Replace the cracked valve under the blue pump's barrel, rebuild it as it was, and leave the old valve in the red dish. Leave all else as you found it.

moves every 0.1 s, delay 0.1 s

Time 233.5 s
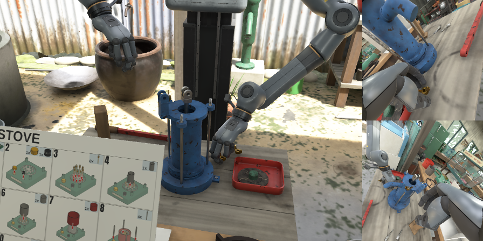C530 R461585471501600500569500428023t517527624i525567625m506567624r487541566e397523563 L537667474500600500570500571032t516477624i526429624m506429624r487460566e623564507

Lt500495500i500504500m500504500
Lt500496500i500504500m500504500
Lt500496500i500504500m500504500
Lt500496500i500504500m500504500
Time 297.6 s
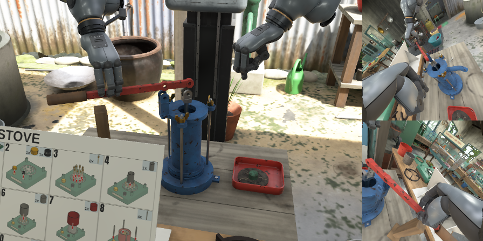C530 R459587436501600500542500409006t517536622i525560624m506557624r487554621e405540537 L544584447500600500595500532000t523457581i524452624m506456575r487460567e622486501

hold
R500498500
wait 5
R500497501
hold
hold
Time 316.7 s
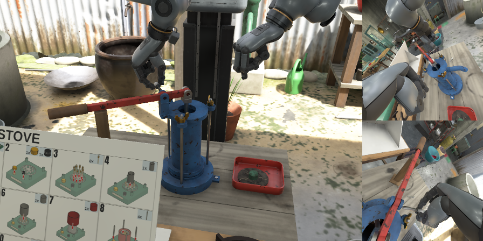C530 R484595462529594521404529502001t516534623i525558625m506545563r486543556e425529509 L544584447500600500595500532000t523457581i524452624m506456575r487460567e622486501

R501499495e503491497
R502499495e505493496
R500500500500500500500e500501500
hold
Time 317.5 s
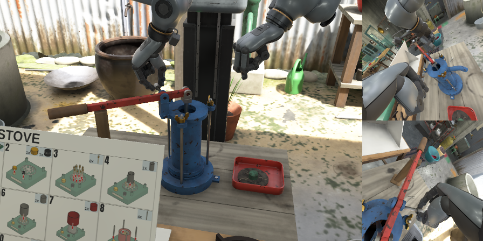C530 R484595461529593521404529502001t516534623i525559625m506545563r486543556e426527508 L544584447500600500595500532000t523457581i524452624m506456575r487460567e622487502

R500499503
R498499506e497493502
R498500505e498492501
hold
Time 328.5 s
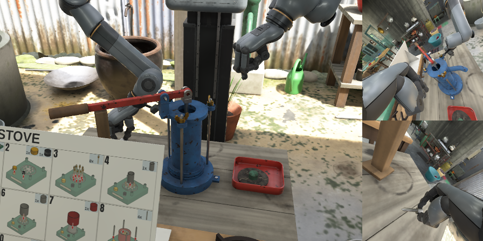C530 R452651481498600510403500475000t514535623i525559625m506544569r487540561e418549522 L544584447500600500595500532000t523457581i524452624m506456575r487460567e622486501

R500449516502508492500e477469519
R502449515502508492500m500500497r500501498e479468520
R508450512502508492500e485469515
R514451508502508492500
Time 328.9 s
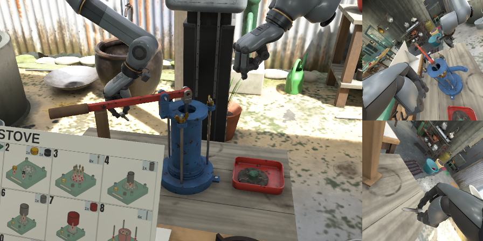C530 R453629487510599511402512486000t514535623i525559625m506544565r487541558e408535530 L544584447500600500595500532000t523457581i524452624m506456575r487460567e622486501

R523454501502507493500t507519493m500501499r500501499
R531458494502506494500
R538466488502505495500
R542472484502504495500
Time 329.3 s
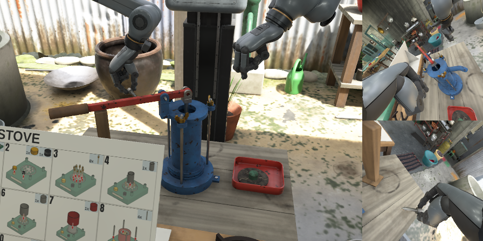C530 R462610488522597511403523497000t515535623i525559625m506545564r486542556e406526531 L544584448500600500595500532000t523457581i524452624m506456575r487460567e622487502

R544477481501504496500
R544480480501503497500e527499467
R543481481501503497500e530498468
R540483482500503497500
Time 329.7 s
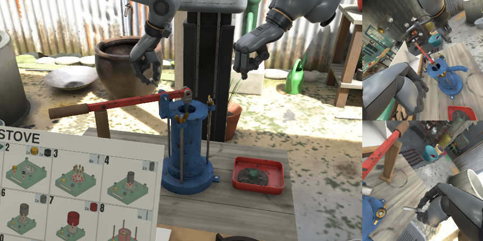C530 R481599480528595511404528502001t515535623i525559625m506545564r486542556e416526517 L544584447500600500595500532000t523457581i524452624m506456575r487460567e622486502

R534487484500502497500
R528491486500501498500
R517500489500501499500
R507508490
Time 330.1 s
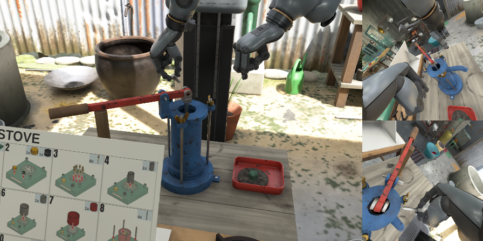C530 R497593473532594510405532506001t515535623i525559625m506545564r486542556e427526507 L544584447500600500595500532000t523457581i524452624m506456575r487460567e622487502

R501507494
R500503499
hold
R500500501
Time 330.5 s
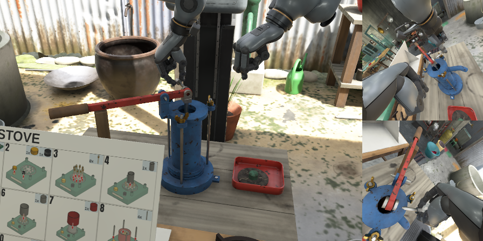C530 R499595470532594510405532506001t515535623i525559625m506545564r486542556e429528506 L544584447500600500595500532000t523457581i524452624m506456575r487460567e622487502

hold
hold
hold
R500499500501501500500
R501499500502501500500
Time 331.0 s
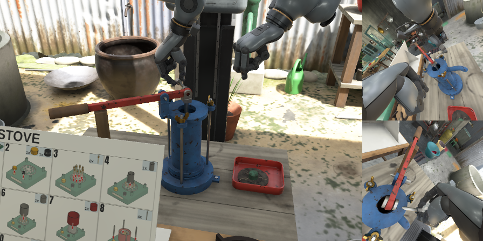C530 R499595470533594510405532506001t515535623i525559625m506545564r486542556e429528506 L544584447500600500595500532000t523457581i524452624m506456575r487460567e622487502

R501499499502501500500
R501499499501501501500t507519493i498480491
R501499500501501501500e504492497
R501500500502501501500e504490497
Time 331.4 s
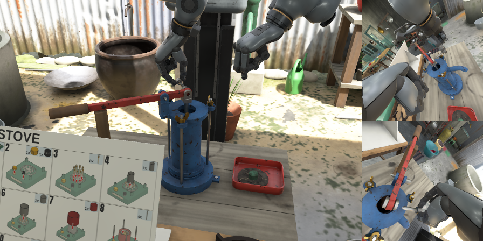C530 R499595470532594512405531509001t516535623i525559625m506545564r486542556e430528505 L544584447500600500595500532000t523457581i524452624m506456575r487460567e622487502

R501499499502501500500e504490497
R501500500502501500500e502492498
R500499500502501501500e503496498
Re503497498
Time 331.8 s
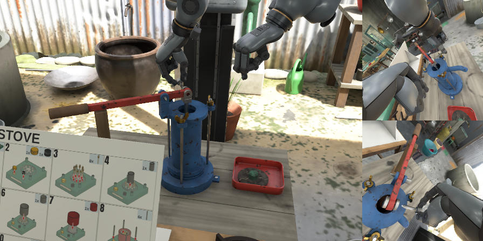C530 R500595470532594514405530511001t517535624i525559625m506545564r486542556e432524504 L544584447500600500595500532000t523457581i524452624m506456575r487460567e622487502

R501499499502501500500
R501500499e504494497
R501499497e504490498
R501500495e504492498
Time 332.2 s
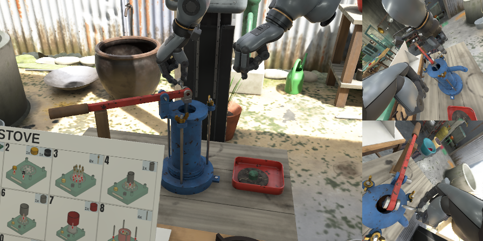C530 R500594470532593516405530513001t517535624i525559625m506545564r486542556e433522503 L544583447500600500595500532000t523457581i524452624m506456575r487460567e622487502

R501500495
R502500495500500501500
R502500495
R501500495
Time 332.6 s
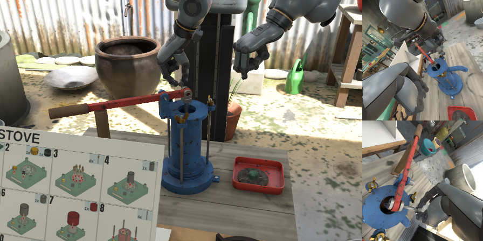C530 R501595467531594516405529513001t517535624i525559625m506545564r486542556e435520502 L544584447500600500595500532000t523457581i524452624m506456575r487460567e622487502

R501499494
R502499494
R502500495
R501500495
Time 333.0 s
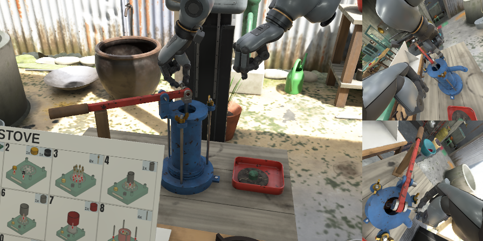C530 R501595465531594516405529513001t517534624i525559625m506545564r486542556e437520501 L544584447500600500595500532000t523457581i524452624m506456575r487460567e622487502

R501500495
R502500495
R502500494
R501500494
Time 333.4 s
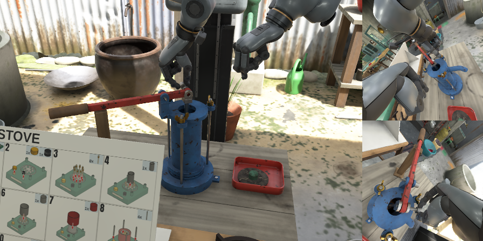C530 R502595463531594516405529513001t517534624i525559625m506545564r486542556e438521500 L544584447500600500595500532000t523457581i524452624m506456575r487460567e622487502

R501500495
R501500495
R502500495
R502500495
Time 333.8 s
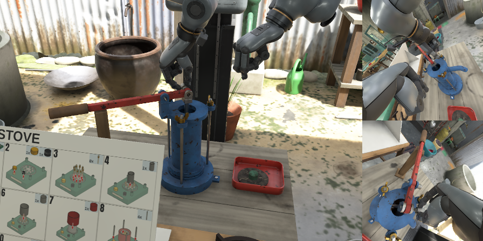C530 R503595460531594516405529513001t516534624i525559625m506545564r486542556e440521499 L544584447500600500595500532000t523457581i524452624m506456575r487460567e622487502

R501500495
R501500495
R501500495
R501500496
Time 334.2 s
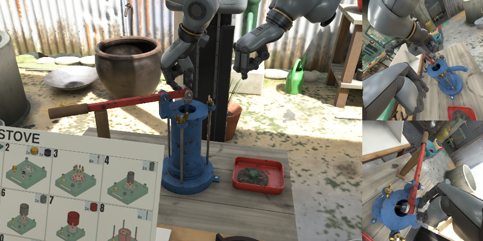C530 R503595458531594516405529513001t516534624i525559625m506545564r486542556e441521499 L544584447500600500595500532000t523457581i524452624m506456575r487460567e622487502

hold
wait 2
R500500499
R500500498
R500500498
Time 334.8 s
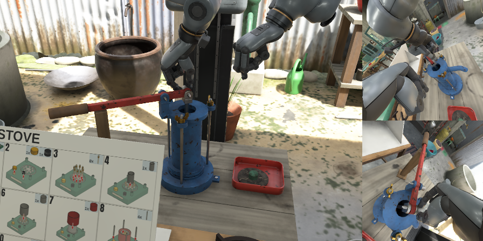C530 R504595457531594516405529513001t516534624i525559625m506545564r486542556e442522498 L544584447500600500595500532000t523457581i524452624m506456575r487460567e622487502

R501500497
hold
hold
hold
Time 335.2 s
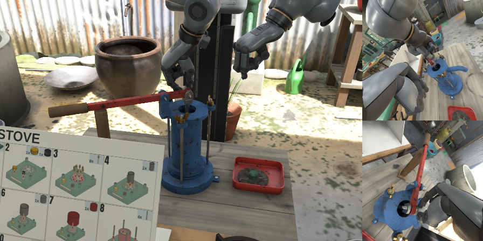C530 R504595457531594516405529513001t516535623i525559625m506545564r486542556e443522498 L544584448500600500595500532000t523457581i524452624m506456575r487460567e622487502

hold
R500499499t503510497i499490496 L509496498500496500500
Rt499500500i500499500 L518492495500492500500
Rt500499500i500501500 L524489494500490500500
R501499499t501499500i500501500 L528488494500489500500
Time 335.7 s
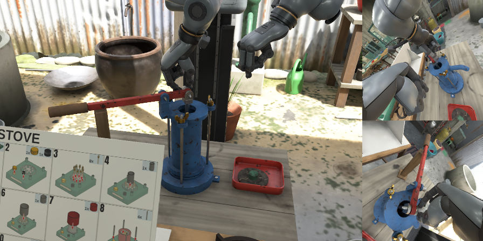C530 R504595457531594516405529513002t515534624i525560625m506545564r486542556e443522498 L548582446500600500593500537000t523456581i524452624m506456575r487460567e625487505

Rt501498500i500502500 L526489494500489500500
R500497501t501498500i500502500 L521491495500491500500
R498487503t501490500i501508500m500499504r500499504 L515493496500493500500
R494476504499498500500t501485500i501513500m500499507r500498506e494479503 L511495497500495500500
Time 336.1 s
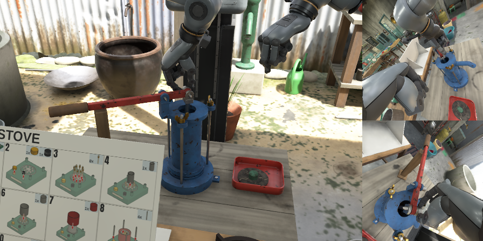C530 R504594456531594516405529513006t516531624i525563625m506545564r486542556e443521498 L559577444500600499586500551000t523456581i524452624m506456575r487460567e632489513

R483475505497493502500t501483500i502516500m500499507r500498507e487468508 L506497499
R472478506496489504500t500483500i501517500m500500506r500499505
R464481507495486505500t500483500i502517500m500500504r500500504
R460483506494485505500t500483500i502517500
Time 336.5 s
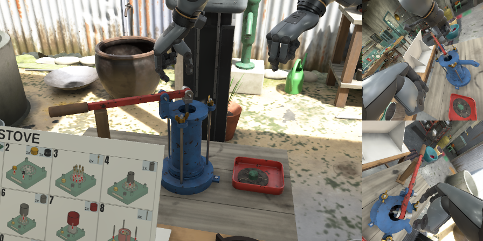C530 R497584458527595515404527503032t517513624i527580625m506543572r487540564e437511502 L562576443500600499583501555000t523456581i524452624m506456575r487460567e634490515

R460485506494484506500t500486500i501513500m500500502r500500502
R460488507494484506500
R460491507494485506500 L500500500
R459494507494485506500e472490531
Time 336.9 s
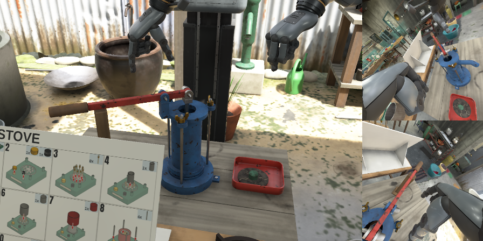C530 R479578461515598511404518478061t516494624i528599625m506543575r487540567e423506512 L562576443500600499584500555000t523456581i524452624m506456575r487460567e634490515

R459497507494485506500
R462498506495486505500
R467500506496488504500
R473500505496490504500
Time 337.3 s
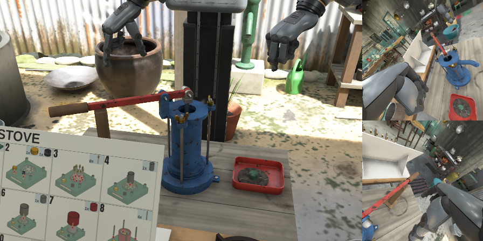C530 R461576464505600505410507456061t516494624i528599625m506543575r487540567e411503526 L562576443500600499584500555000t523456581i524452624m506456575r487460567e634490515

R480500503497492503500
R486500502498495502500
R492500501498498501500
R498500500499499500500
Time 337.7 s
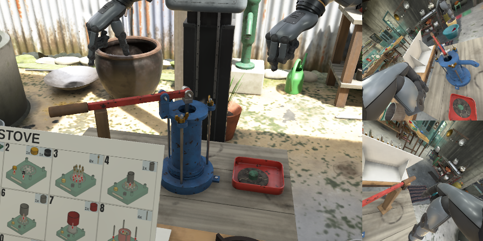C530 R452576466500600501416501445061t516494624i528599625m506543575r487540567e406503537 L562576443500600499584500555000t523456581i524452624m506456575r487460567e634490515

hold
hold
hold
Lt500499506i501492503m500500504r500500501
Lt498507526i502477505m500498520r500501513
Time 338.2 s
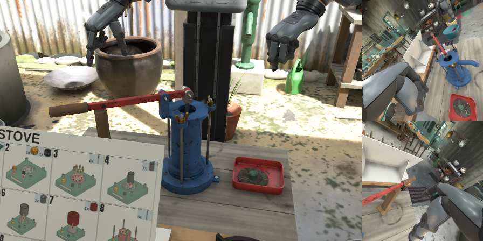C530 R451576465500600500417500444061t516494624i528599625m506543575r487540567e405503538 L562576443500600499584500555000t523456581i524452624m506456575r487460567e634490515

Lt495530541i504458503m500477541r500492537
Lt494553532i505452497m500445542r497456551
Lt496546515m500448526r495439538
Lt498528500i502482495m500466506r496450515
